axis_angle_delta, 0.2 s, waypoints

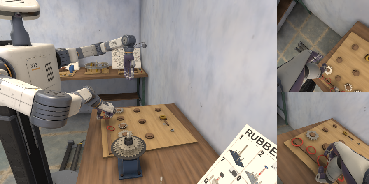R 381 125 39, -13 16 -98, 76 65 0, 23, tips 17 21 106, 17 73 107, 6 44 66, -10 41 60, -21 41 54. L 470 363 239, 12 -67 -74, 13 -73 68, 31, tips 24 -57 117, 21 -103 125, 4 -103 125, -12 -104 122, -28 -102 103. Base. Camera 734 -654 526, -19 91 -36, 98 21 0

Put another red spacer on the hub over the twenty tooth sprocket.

right position: 5.3 -7.1 5.0; rotation: -0.59 -0.46 -0.66 0.4; gripper: 0.8; thumb: 0.0 0.3 -0.1; index: 0.0 -0.3 -0.1; middle: 0.0 0.0 0.0; ring: 0.0 0.0 0.0; little: 0.0 0.0 0.0
left position: 0.0 0.0 0.0; gripper: 3.1; thumb: 0.0 0.0 0.0; index: 0.0 0.0 0.0; middle: 0.0 0.0 0.0; ring: 0.0 0.0 0.0; little: 0.0 0.0 0.0
base: 0.0 0.0 0.0
